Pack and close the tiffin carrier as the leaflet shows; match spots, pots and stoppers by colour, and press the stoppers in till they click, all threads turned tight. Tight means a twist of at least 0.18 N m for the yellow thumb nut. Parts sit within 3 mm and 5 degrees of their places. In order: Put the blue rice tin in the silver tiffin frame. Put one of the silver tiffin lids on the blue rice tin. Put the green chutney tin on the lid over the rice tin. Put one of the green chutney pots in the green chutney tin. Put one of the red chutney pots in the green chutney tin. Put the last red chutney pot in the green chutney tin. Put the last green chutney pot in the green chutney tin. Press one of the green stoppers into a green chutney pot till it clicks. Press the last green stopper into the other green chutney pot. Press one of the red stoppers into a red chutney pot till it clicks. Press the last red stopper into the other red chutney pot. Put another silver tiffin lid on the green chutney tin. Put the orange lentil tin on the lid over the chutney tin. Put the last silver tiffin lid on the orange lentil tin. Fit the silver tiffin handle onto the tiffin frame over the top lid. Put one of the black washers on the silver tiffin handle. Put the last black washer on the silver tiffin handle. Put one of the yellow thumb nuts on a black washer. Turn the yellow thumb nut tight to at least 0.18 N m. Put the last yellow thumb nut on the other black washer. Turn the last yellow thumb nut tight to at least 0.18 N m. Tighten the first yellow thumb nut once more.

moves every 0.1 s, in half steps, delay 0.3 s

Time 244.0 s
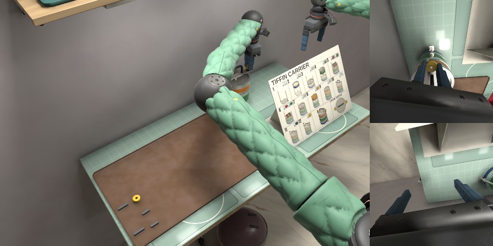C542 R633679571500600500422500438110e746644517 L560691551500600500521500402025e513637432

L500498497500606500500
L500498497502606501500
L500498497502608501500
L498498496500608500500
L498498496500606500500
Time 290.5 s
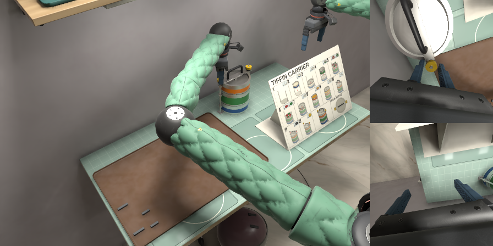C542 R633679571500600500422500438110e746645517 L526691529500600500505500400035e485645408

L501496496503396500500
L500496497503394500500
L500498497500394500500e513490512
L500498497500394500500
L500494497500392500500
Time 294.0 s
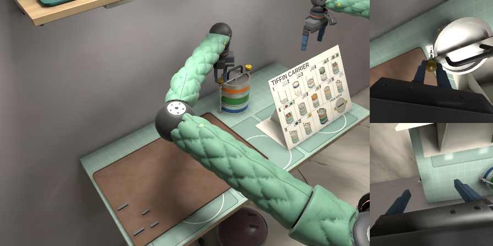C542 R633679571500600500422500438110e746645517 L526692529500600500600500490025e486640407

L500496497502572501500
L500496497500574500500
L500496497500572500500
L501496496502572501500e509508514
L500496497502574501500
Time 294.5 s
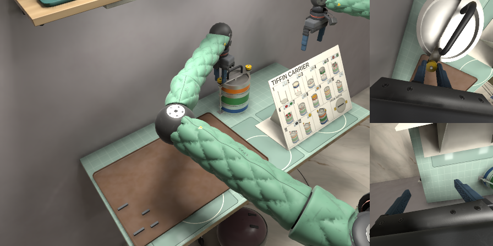C542 R633679571500600500422500438110e746645517 L526692529500600500570500428025e485643408

L500496497500574500500
L500496497502574501500
L500496497502572501500
L500496497500574500500
L500496497500576500500
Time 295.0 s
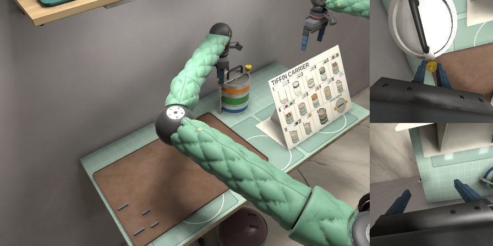C542 R633679571500600500422500438110e746645517 L526692529500600500508500400025e485644408

L500496497500572500500
L501496496500496500500
L501496496
hold
hold
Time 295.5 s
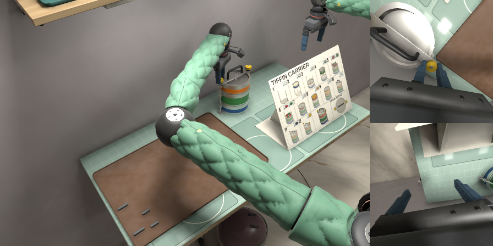C542 R633679571500600500422500438110e746645517 L526692529500600500449500414025e485646408

hold
L500496497500498500510
hold
hold
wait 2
L501476498
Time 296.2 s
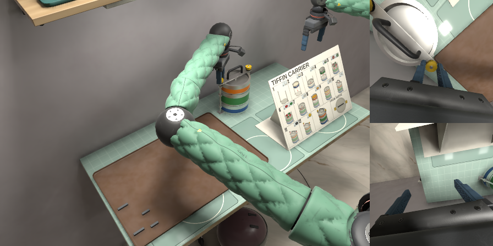C542 R633679571500600500422500438110e746645517 L526692529500600500462500408028e485646408

L504448498
L519426508500504500500
L540416524500508500500
L565434540500512500500
L581456551502514501500
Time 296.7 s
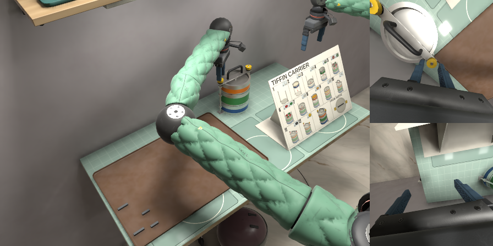C542 R633679571500600500422500438110e746645517 L526685529500600500462500408035e486644409

L589474557502516501500
L589482557500516500503
L583500550500516500500
L573524543502514501500
L546544528503508500500
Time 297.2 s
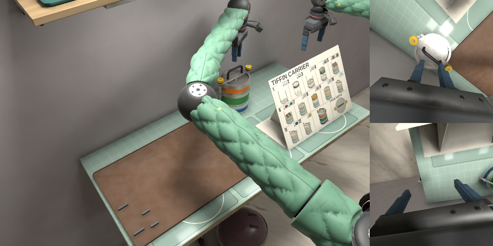C542 R634679571500600500422500438110e746645517 L544672541500600500452500412035e501636422

L522554511
L503544500
L498524496
L500510497
hold
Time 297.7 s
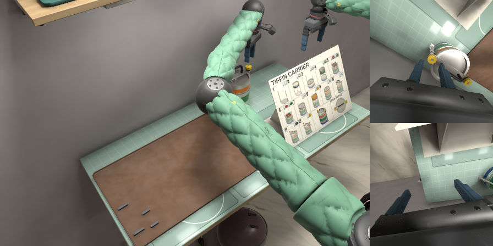C542 R633679571500600500422500438110e746644517 L560682551500600500444500417038e514640433

hold
hold
hold
hold
hold
L499496494
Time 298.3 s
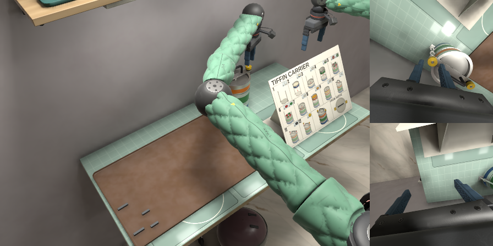C542 R634679571500600500422500438110e746645517 L560684552500600500444500417038e513642433

hold
hold
L500514497
L501532496
L499532494499502502500
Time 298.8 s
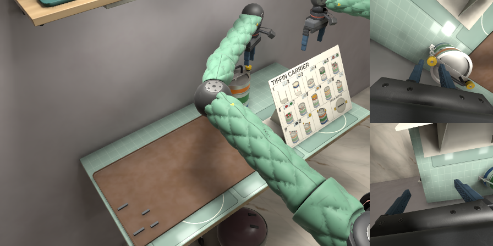C542 R633679571500600500422500438110e746645517 L560684551500600500444500417038e513642433

L499520494
L501510496500500500500
L501504496
hold
hold
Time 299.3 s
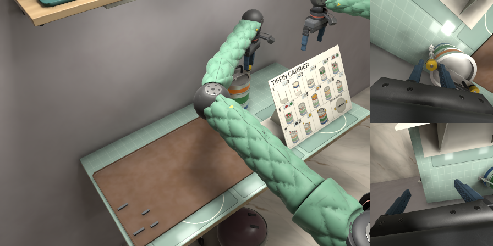C542 R633679571500600500422500438110e746645517 L560691551499600500443499418038e512645433

L500496497500500500462
hold
hold
hold
hold
hold
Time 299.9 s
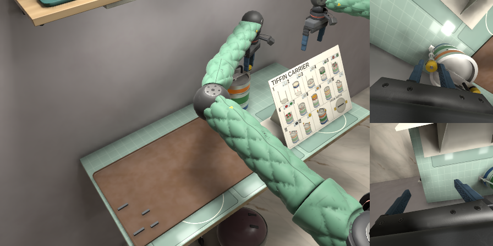C542 R633679571500600500422500438110e746645517 L560692551499600500443499418038e512646433

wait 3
L502498497500508500500
L502498497500518500500
L501498498501524498500
L500498497501524498500
L500498500500516500500
hold
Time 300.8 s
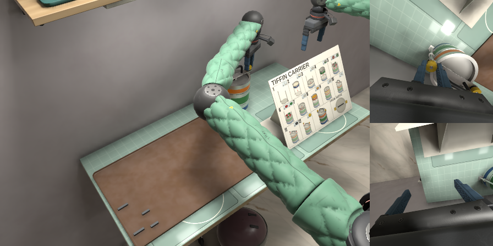C542 R633679571500600500422500438110e746645517 L560692551499600500439499421025e512646433

hold
hold
L500496497500500500500
hold
hold
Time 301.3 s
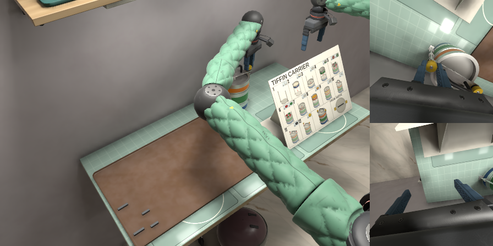C542 R633679571500600500422500438110e746645517 L560692551499600499432499427025e513646433

hold
L501496496500500500500
hold
hold
hold
L501496496
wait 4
L501496496500500500510
hold
hold
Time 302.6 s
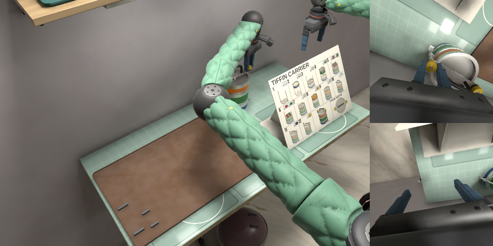C542 R633679571500600500422500438110e746645517 L560692551500600499433499426025e512646433

hold
L498486499502504501500
L498462499503506500500
L495438494
L484420478
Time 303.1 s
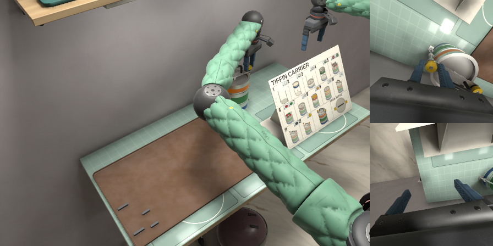C542 R633679571500600500422500438110e746645517 L560691551500600499432499426035e512646433

L468420459
L449446441
L436464429
L430480422
L431484421
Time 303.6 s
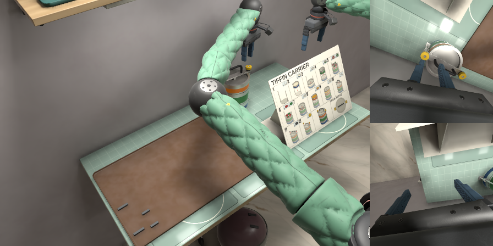C542 R633679571500600500422500438110e746644517 L555675545500600500431500428035e509638429

L433486422
L435486423
L433486422
L435484423
L432484424
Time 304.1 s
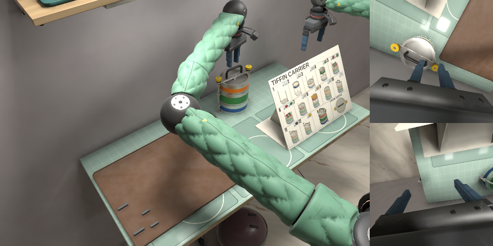C542 R633679571500600500422500438110e746645517 L538670527500600501431500428035e490637411

L439486431
L449490441e473502458
L464492457
L477492471
L487494483
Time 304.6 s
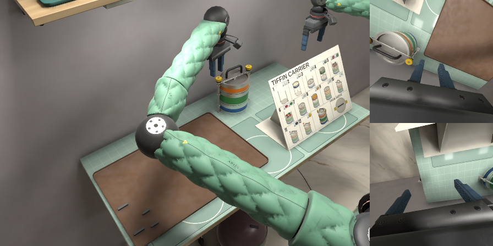C542 R633679571500600500422500438110e746645517 L519667505500600501431500428035e475638391

L496496492
hold
hold
hold
hold
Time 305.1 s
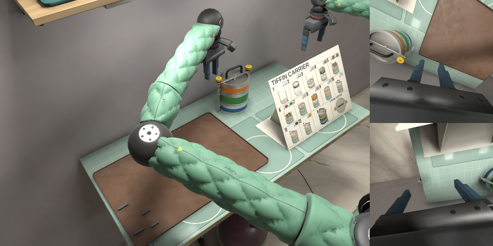C542 R633679571500600500422500438110e746645517 L515666500500600500431500428035e471637384

hold
hold
hold
hold
hold
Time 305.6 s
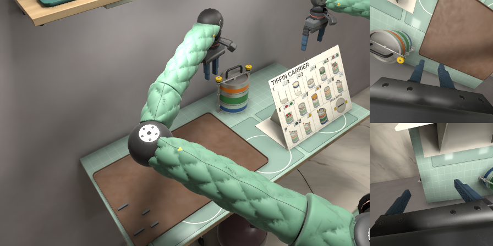C542 R633679571500600500422500438110e746645517 L515666500500600500431500428035e471637384

hold
hold
hold
hold
hold
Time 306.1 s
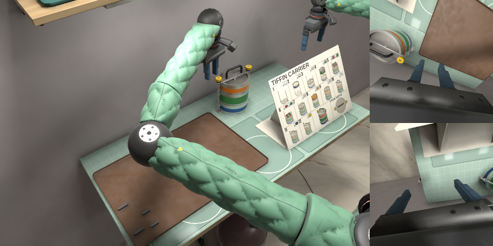C542 R633679571500600500422500438110e746645517 L515666500500600500431500428035e471637384

done
